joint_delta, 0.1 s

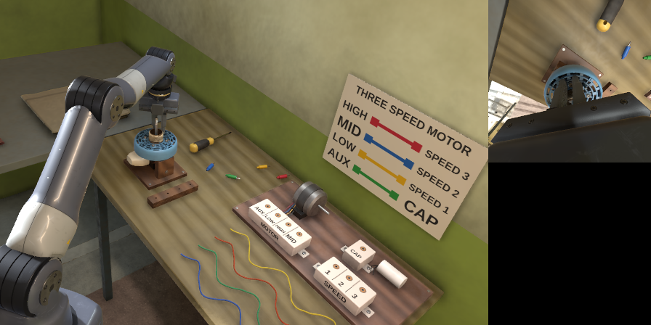R joints 5 57 35 0 87 -16, 685 -50 127, 1 -1 -100, 19 -98 1, 13. Torso joints 411. Base. Camera -387 -394 869, 80 5 -60, 17 -98 14

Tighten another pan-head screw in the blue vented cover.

R498498503500499347500
